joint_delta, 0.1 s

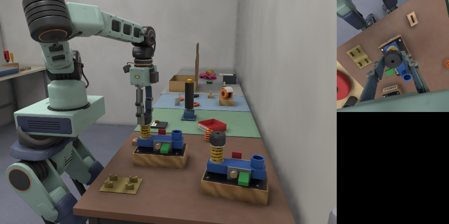R joints -110 -67 -77 142 -65 79 -94, 308 22 173, 0 0 -100, 24 97 0, 49. Torso joints 329. Base. Camera 545 -907 483, -15 94 -29, 99 16 -1

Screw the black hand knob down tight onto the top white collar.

R504516495500507484563494 B500500500
